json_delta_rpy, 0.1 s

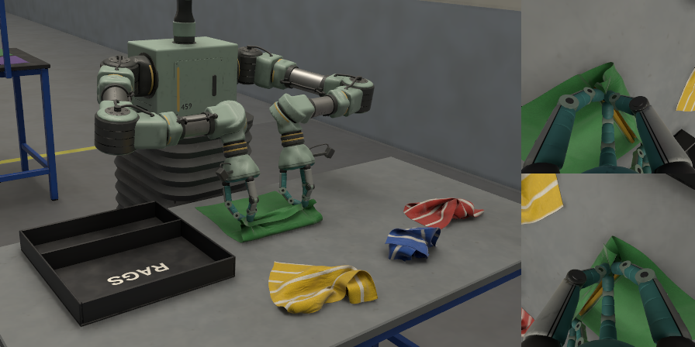R 489 -107 51, 37 -1 -93, -93 3 -37, 2, tips 0 -3 147, 8 8 147, -10 6 143. L 494 69 50, 37 -2 -93, 93 -3 37, 3, tips 0 1 146, 9 -9 146, -12 -7 143. Base. Camera 1557 -945 655, -73 59 -34, 62 78 4

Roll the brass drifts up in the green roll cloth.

{"right": {"grip": 0.18}, "left": {"grip": 0.15}}
